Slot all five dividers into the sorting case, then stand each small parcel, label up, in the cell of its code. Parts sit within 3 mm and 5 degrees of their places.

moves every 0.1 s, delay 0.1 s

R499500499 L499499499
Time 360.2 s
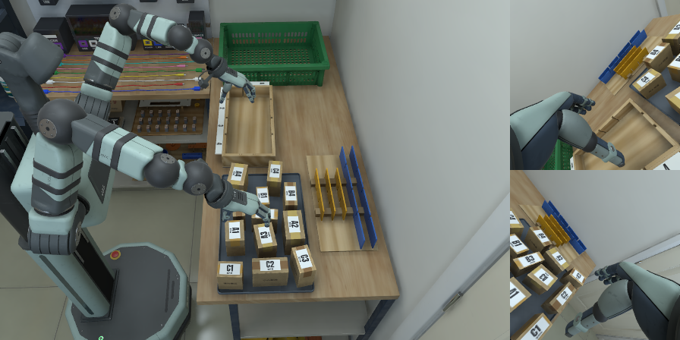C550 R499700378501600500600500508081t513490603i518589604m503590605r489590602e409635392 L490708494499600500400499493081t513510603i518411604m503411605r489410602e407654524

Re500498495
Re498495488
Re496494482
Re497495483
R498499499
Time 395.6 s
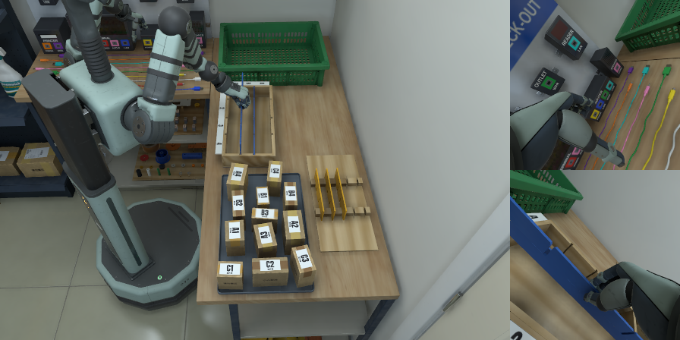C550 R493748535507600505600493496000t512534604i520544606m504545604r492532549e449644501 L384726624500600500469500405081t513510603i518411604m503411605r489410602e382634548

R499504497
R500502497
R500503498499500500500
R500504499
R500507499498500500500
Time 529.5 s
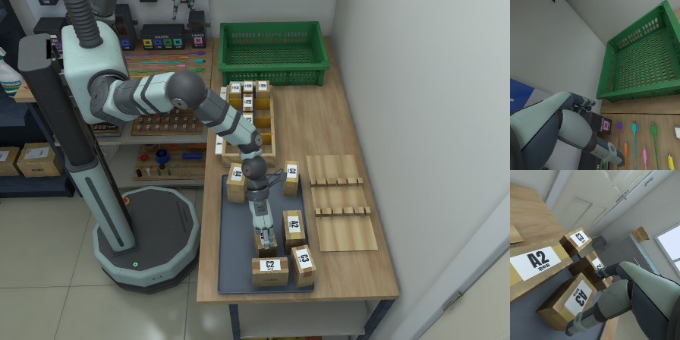C550 R513746396501600500518500402081t513490604i520587605m505588605r492534555e464647432 L432706629500600500432500426081t513510603i518411604m503411605r489410602e399614560

hold
R499503500
R499508501501500500500
R499513501
R499516501
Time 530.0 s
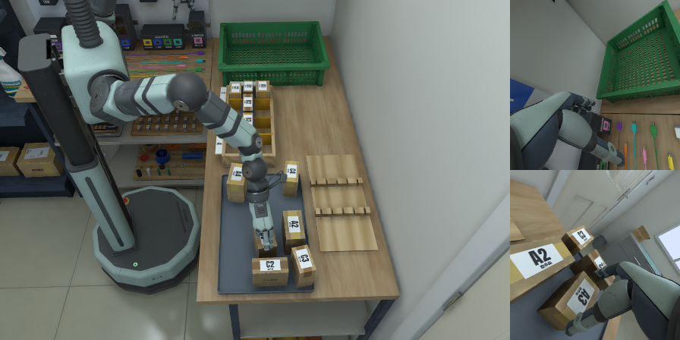C550 R513750396501600501518501402081t513490604i520587605m505588605r492534555e465649432 L432706629500600500432500426081t513510603i518411604m503411605r489410602e399614560

R498515500
R499512500500500500500
R499506500
hold
hold
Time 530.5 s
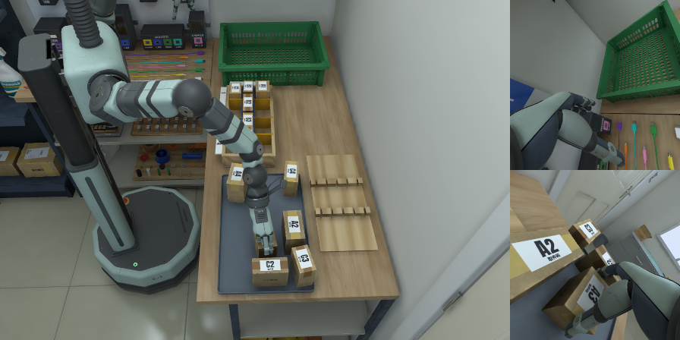C550 R513755396501600501518501402081t513489603i520588605m505588605r492534555e467653432 L432706629500600500432500426081t513510603i518411604m503411605r489410602e399614560

Rt500501500m500498500
Rm500495500
hold
Rm500495500
Rm500495500
Rm500495500
Rt500505502i500499500m500499500
Rt500512503i500497501m500499500
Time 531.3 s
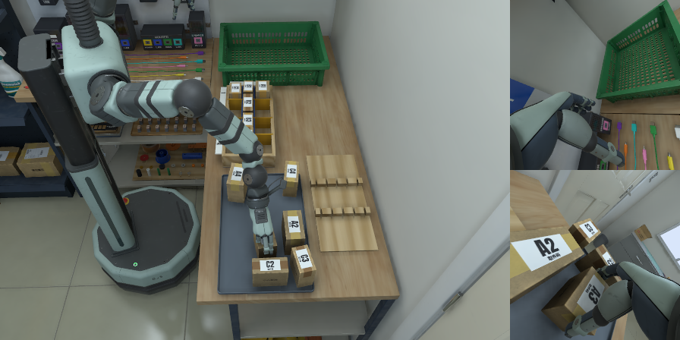C550 R513755396500600501518501402081t513489603i520588605m505581605r492534555e467653432 L432706629500600500432500426081t513510603i518411604m503411605r489410602e399614560

Rt500517503i500496501m500497500r500500498
Rt500519503i500495502m500494500
R499498500t500516503i500494502r500500497
R499491500t500514502m500493500
R499481500t500513502i499493502r500500498
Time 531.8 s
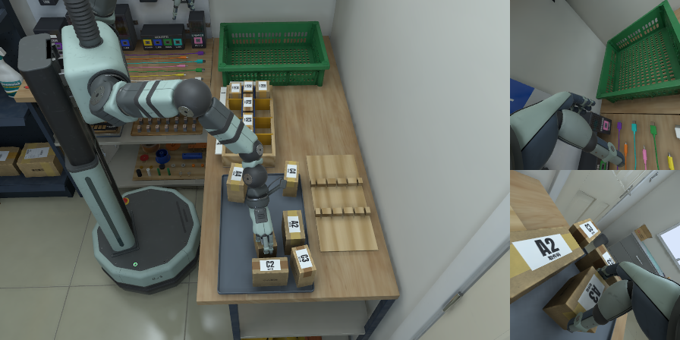C550 R513754396500600501518501402079t512494604i520587605m505582605r492534552e467652432 L432706629500600500432500426081t513510603i518411604m503411605r489410602e399614560

R499462501e487477498
R499447504500498500500r500500498
R498439512500493500500
R498441522500485500500
R499455536499476500500t501512502r500501498
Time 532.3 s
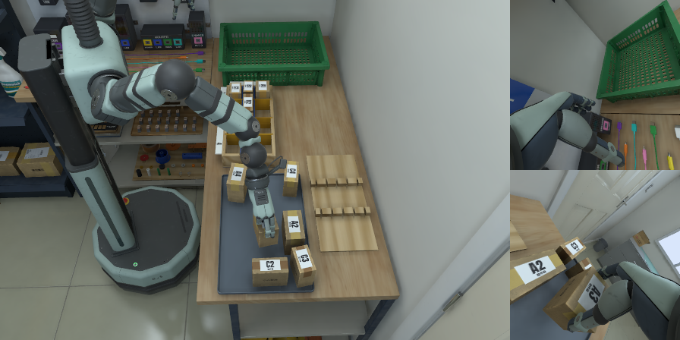C550 R513732399500600501525501403078t512494604i520587605m505582605r492534550e459639431 L432706629500600500432500426081t513510603i518411604m503411605r489410602e399614560

R499472547499468500500
R499487554500463500500
R499495556501461500500t500512502r500501498
R500498556501461500500
R499499556500461500500
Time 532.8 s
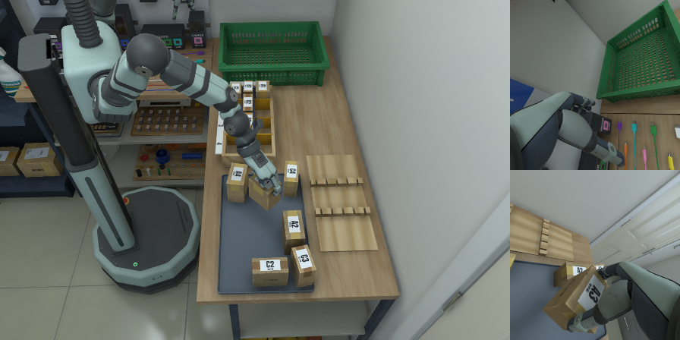C550 R513722427500600501580501440078t513494604i520587605m505582605r492535547e444624434 L432706629500600500432500426081t513510603i518411604m503411605r489410602e400614560

R499499557500461500500
R499499557500461500500e498502493
R499499557501462500500
R499499556501461500500
R499500556500461500500
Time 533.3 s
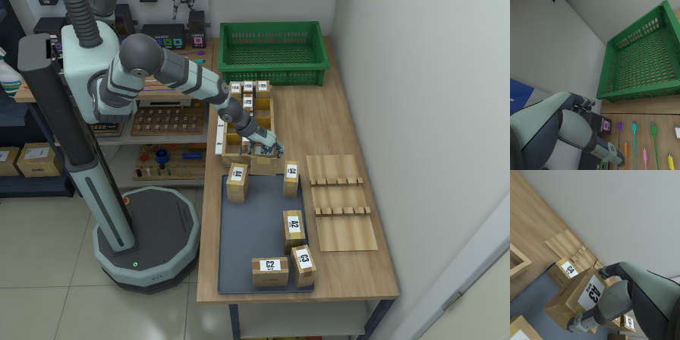C550 R513722457500600500600500506078t513494604i520587605m505582605r492536547e443624432 L432706629500600500432500426081t513510603i518411604m503411605r489410602e400614560

R499499556500461500500
R499499557500461500500
R499499556501461500500
R499499556501461500500
R499499556501461500500
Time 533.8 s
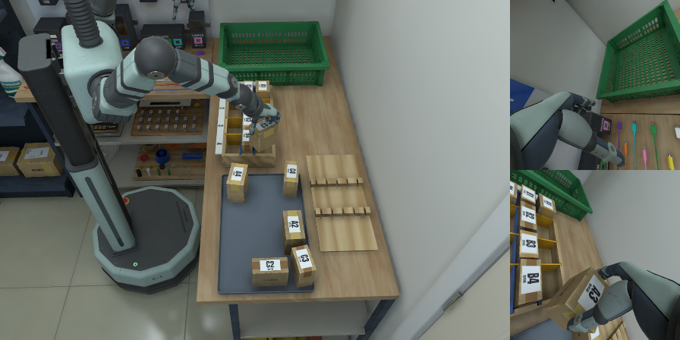C550 R513722486500600500573500569078t513494604i520587605m505582605r492536547e451629437 L432706629500600500432500426081t513510603i518411604m503411605r489410602e400614560

R499499556500461500500
R499499556500462500500
R499499553501464500500
R499501548501467500500
R499506536501475500500
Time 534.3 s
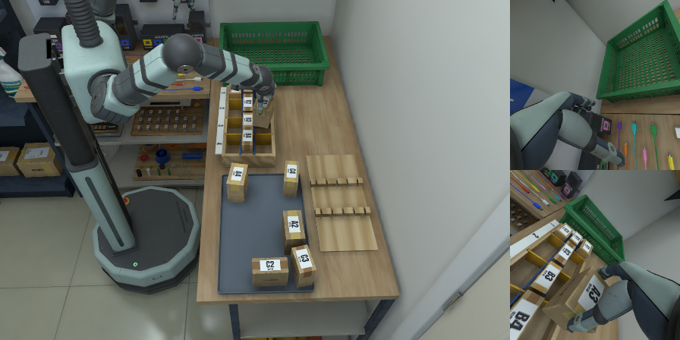C550 R513722514500600499515501599078t513494604i520587605m505582605r492536547e463636453 L432706629500600500432500426081t513510603i518411604m503411605r489410602e400614560

R498510522501484500500
R498508510
R499502502500498499500
R499499499
Rt499511502i501494502r500501500
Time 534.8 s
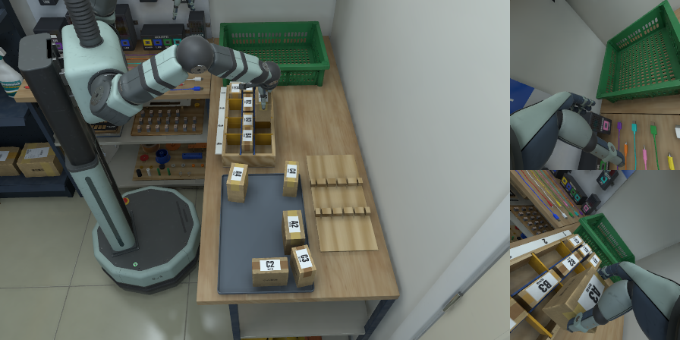C550 R513726520500600500500500600078t513494604i520587605m505582605r492536547e467641458 L432706629500600500432500426081t513510603i518411604m503411605r489410602e399614560

hold
hold
R499499500
hold
hold
R499505500500501501500
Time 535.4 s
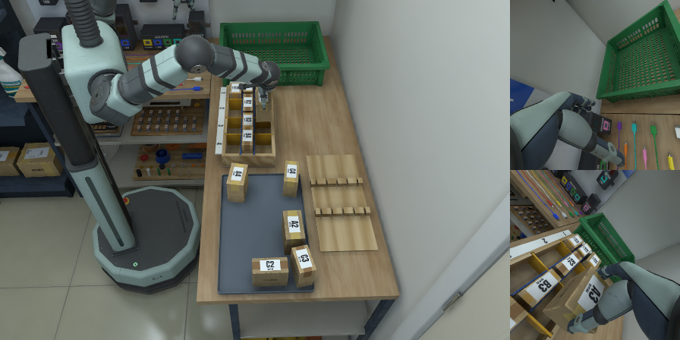C550 R513726520501600500500500600079t512493604i521586605m506582605r492536547e467641458 L432706629500600500432500426081t513510603i518411604m503411605r489410602e399614560

R500513499500502502500
R500521499500502502500t501512502i499495501
R500525499
R499526500
R498523500
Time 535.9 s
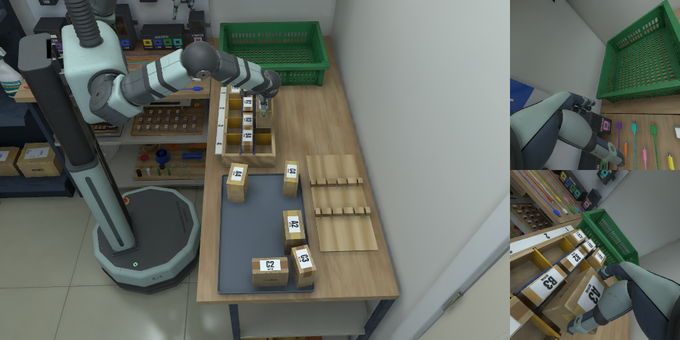C550 R514736520498600500502500600079t512492603i520586605m505581605r492536547e471647460 L432706629500600500432500426081t513510603i518411604m503411605r489410602e399614560

R498521499t502514502
R499521499
R499525500
R499528500
R499524500
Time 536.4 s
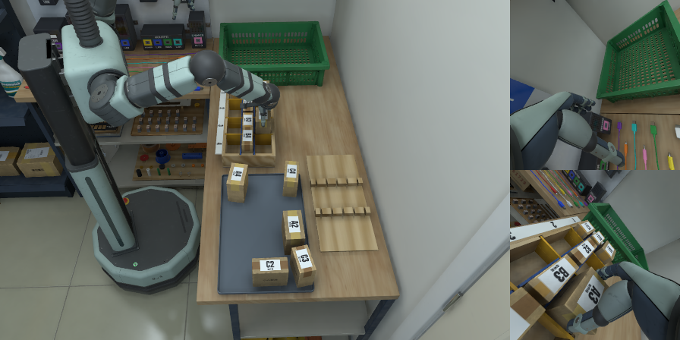C550 R513750520498600500502500600078t513493603i520586605m505580605r492536547e474655462 L432706629500600500432500426081t513510603i518411604m503411605r489410602e399614560

R499515500
R498506500
hold
hold
hold
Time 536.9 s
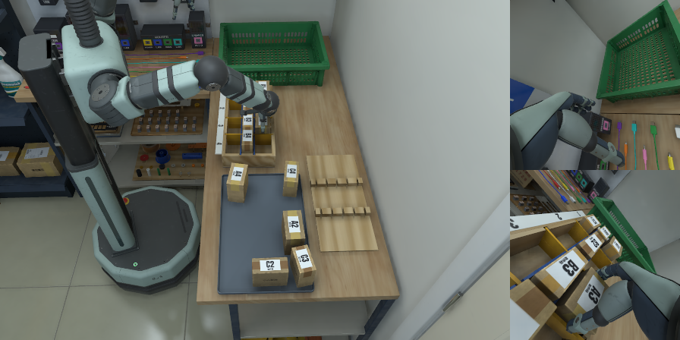C550 R513754520498600500502500600078t513493603i520586605m505580605r492536547e475658463 L432706629500600500432500426081t513510603i518411604m503411605r489410602e399614560

Rt500510502i499497501m500496500
Rt500503501i500499500m500499500
Rt500499500i500501500m500501500
hold
Rt500501500i500501499m500501500
Rt500501501m500501500
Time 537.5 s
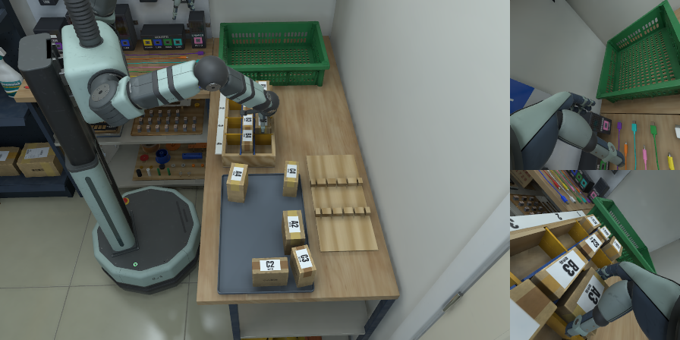C550 R513754520498600500502500600081t513490603i520587605m505582605r492536547e475658463 L432706629500600500432500426081t513510603i518411604m503411605r489410602e399614560

Rt500499500i500501500m500503500
Rt500498500m500504500
Ri500502499
R499500500t501500500
R499499500
R499492500
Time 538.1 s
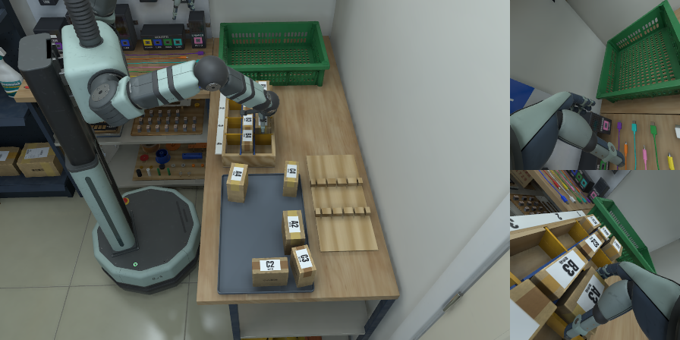C550 R513754520498600500502500600081t513487602i520588604m505586605r492536547e475658463 L432706629500600500432500426081t513510603i518411604m503411605r489410602e399614560

R499483499
R499473499t499501500m500503500r500499503
R499467497500501500500t499502501r500498505e493482490
R501475488500504500500i500499501r500498505
R503486476500508500500t500502501r500499505
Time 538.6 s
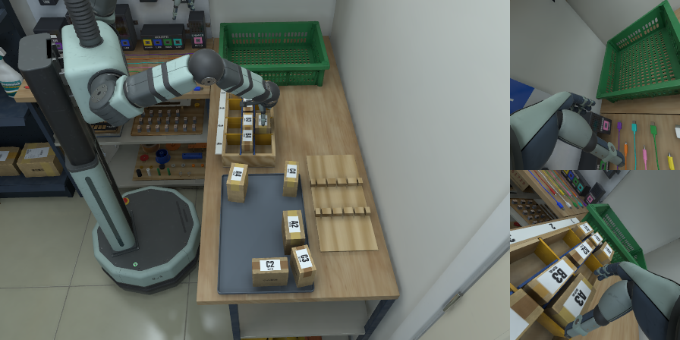C550 R514742518499600500504500600081t513489603i520589604m505588605r492535551e472650459 L432706629500600500432500426081t513510603i518411604m503411605r489410602e399614560

R507495460500515500500r500499504
R509498446500520500500
R510500437500523500500
R510500434500524500500i500501500
R511499434500524500500
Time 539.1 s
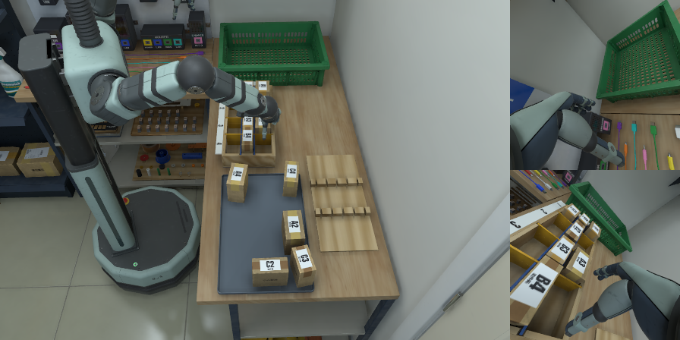C550 R519741491498600501538500592081t513490603i520588605m505589605r492534555e467645440 L432706629500600500432500426081t513510603i518411604m503411605r489410602e399614560

R511499435499524499500
R511499435499525499500
R511500435499525500500
R511499435500524500500
R511499435499524499500e485506473
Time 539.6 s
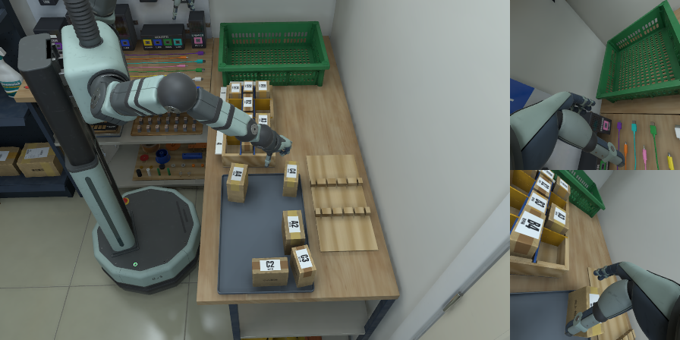C550 R525741457499600501574500567081t513490603i520588605m505589605r492534555e458645423 L432706629500600500432500426081t513510603i518411604m503411605r489410602e399614560

R511499436499524499500
R511499436499524500500
R511499435499524500500
R511499436499525500500
R510499440499523499500
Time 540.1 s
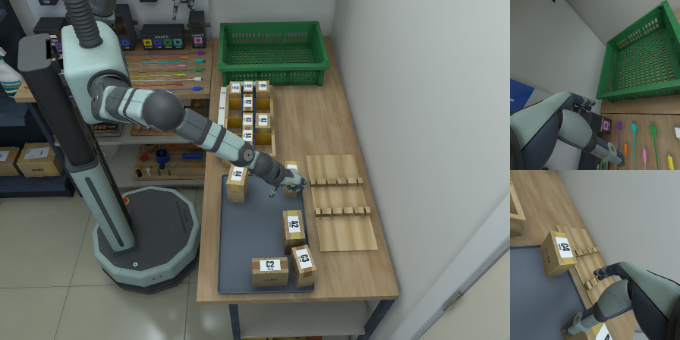C550 R531741423500600501596500529081t513490603i520588605m505589605r492534555e452649413 L432706629500600500432500426081t513510603i518411604m503411605r489410602e399614560

R509501445499521500500
R506506459500515500500
R503510475500510500500
R501508489
R500502497499502499500
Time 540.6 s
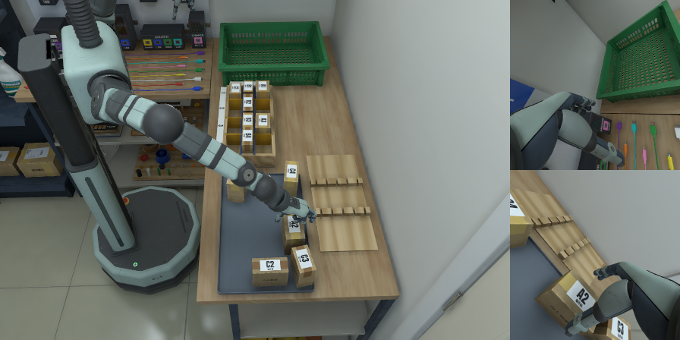C550 R534745404500600501600500505081t513490603i520588605m505589605r492534555e453654410 L432706629500600500432500426081t513510603i518411604m503411605r489410602e400614561

hold
hold
hold
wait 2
R498498502
hold
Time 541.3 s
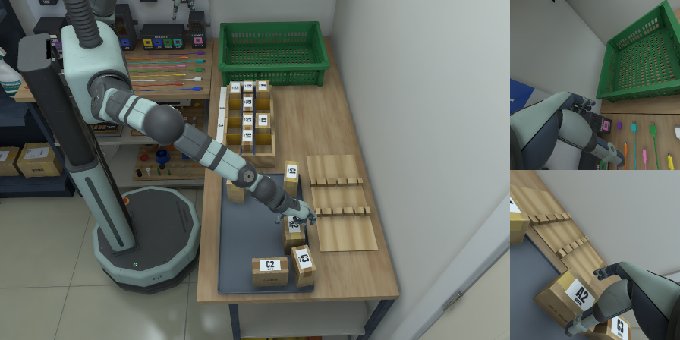C550 R534745404500600500600500505081t513490603i520588605m505589605r492534555e453654410 L432706629500600500432500426081t513510603i518411604m503411605r489410602e400614560

hold
hold
R498505500t500501500i500498500m500499500
R498510500500499501500t500505501i500495500m500495500
R498514500t500508501i500496500m500492500
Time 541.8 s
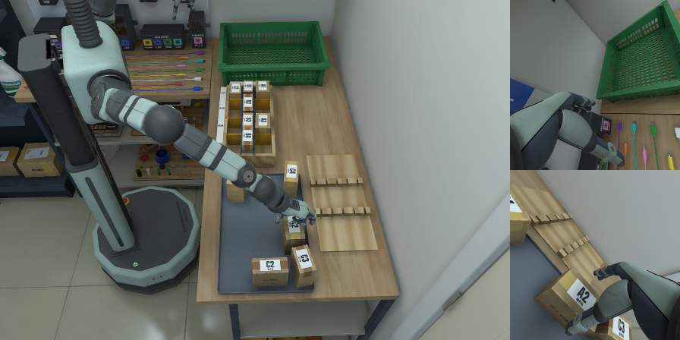C550 R534747404500600500600500505081t513492604i520583606m505587605r492534555e453655410 L432706629500600500432500426081t513510603i518411604m503411605r489410602e400614560

R499513500500500500500t500508501i500499499m500495500
R498508500i500502499m500495500
Ri500503498m500497500
Ri500507498m500499500
Rt500505501i500505499m500498500
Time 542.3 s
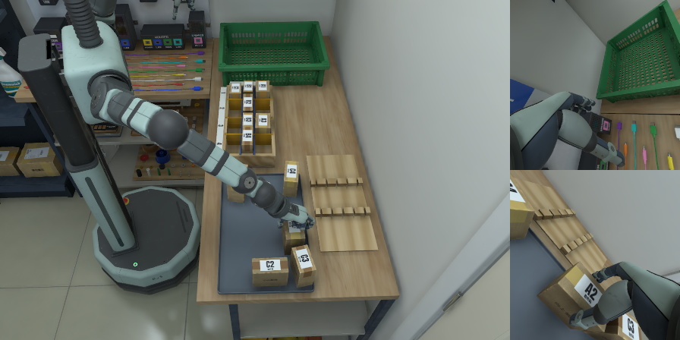C550 R534750404500600500600500505068t513500605i519580607m505580605r492534555e454658410 L432706629500600500432500426081t513510603i518411604m503411605r489410602e400614560

R499499501t499500500i500506498m500499500
Ri500501499
Rt500498499i500500499
Ri501500499
Ri501502499
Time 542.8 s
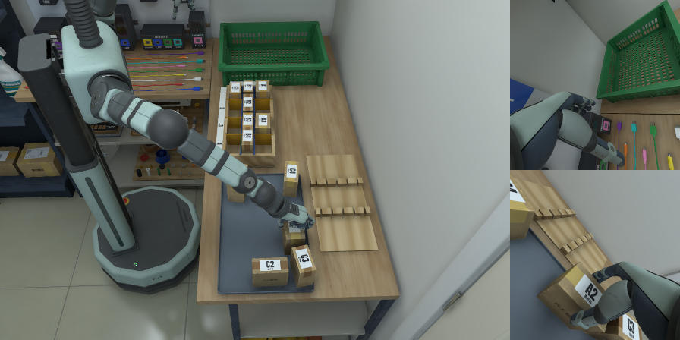C550 R534750404500600500600500505067t513500605i519580607m505579605r492534555e455658410 L432706629500600500432500426081t513510603i518411604m503411605r489410602e400614560

Rt500502500i501503498m500497500
Rt500506500i500507498m500495500
Ri500508498m500495500
Rt500505500m500495500
Rt500505500m500495500
Rt500505500m500495500
